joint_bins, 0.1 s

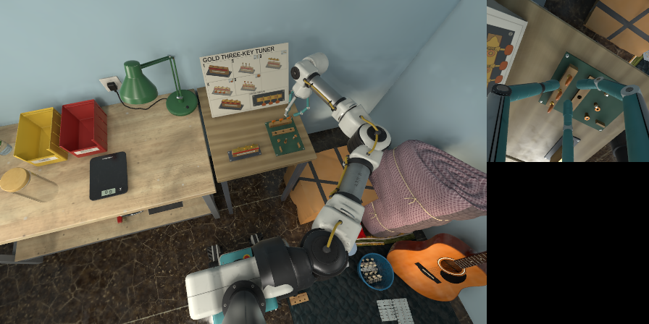R joints 83 51 -84 70 93 -86 -161, 659 -414 89, -1 15 -99, -100 0 1, 30, tips 0 -21 199, 19 11 199, -19 11 200. Torso joints 427. Base. Camera 43 -25 1049, 40 -10 -91, -24 -97 0

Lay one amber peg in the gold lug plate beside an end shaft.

126 127 128 127 127 130 127 32 128 129 128 127 128 128 128 128 128 128 128 128 128
